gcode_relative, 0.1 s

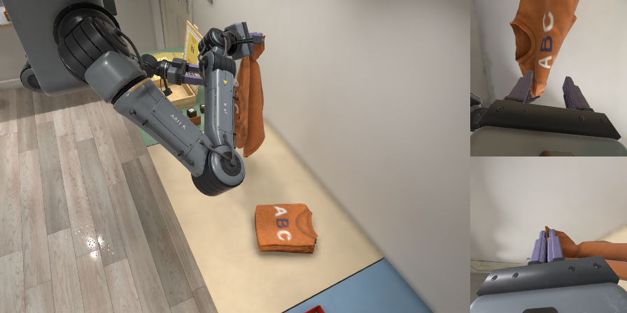R 525 -53 1413, 89 40 -23, 5 -59 -81, 7. L 388 64 1244, 84 -54 -8, 54 84 0, 60. Base. Camera 13 -880 1861, 34 62 -71, 90 -44 5

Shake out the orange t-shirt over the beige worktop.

T1 G91 G1 X0.4 Y0.0 Z-0.4 A-3.0 B-1.8 C0.1 S2.7
T2 G91 G1 X-0.9 Y-3.7 Z0.7 A0.0 B-0.3 C0.6 S60.3
